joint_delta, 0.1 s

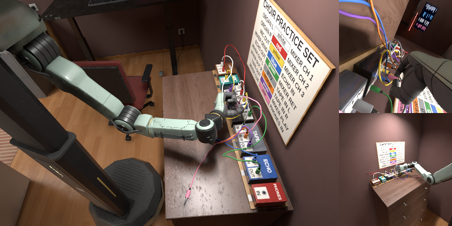R joints 89 36 67 76 -78 -154, 327 -706 115, 61 -76 -24, 78 62 2, 0, tips 23 44 128, 25 69 130, 8 54 75, -13 51 68. Torso joints 682. Base. Camera -319 -712 797, 57 32 -76, 36 -92 -12

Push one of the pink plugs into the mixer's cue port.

R500499492501503491501t503518490i503483489m500500501r500499500 B500500500
